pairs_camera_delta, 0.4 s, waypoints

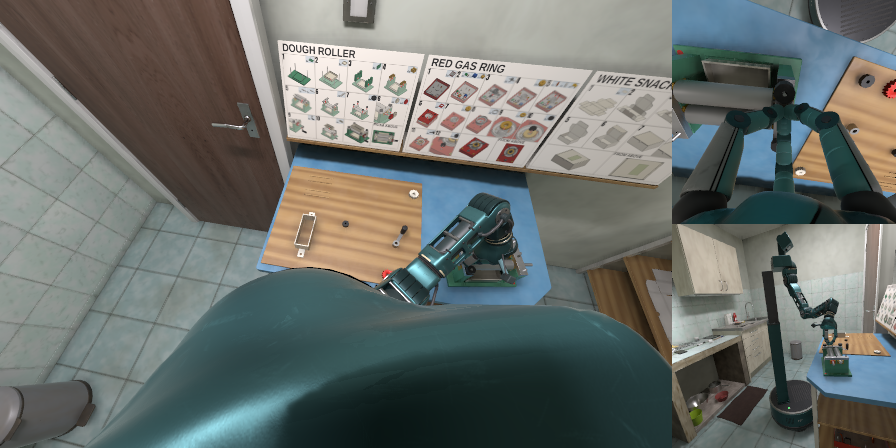R 395 105 726, 0 47 88, -91 -36 20, 0, tips 0 -8 152, 7 4 152, -7 4 152. Base. Camera 812, 0 -47 -88

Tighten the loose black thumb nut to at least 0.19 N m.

position x=+1 y=-1 z=-11 rotation rx=+0.0 ry=-3.3 rz=-6.2 grip=+7 thumb thumb_x=+0 thumb_y=-7 thumb_z=+0 index index_x=+6 index_y=+4 index_z=+0 middle middle_x=-6 middle_y=+3 middle_z=+0 | base forward=+0 left=+0 turn_left=+0.0
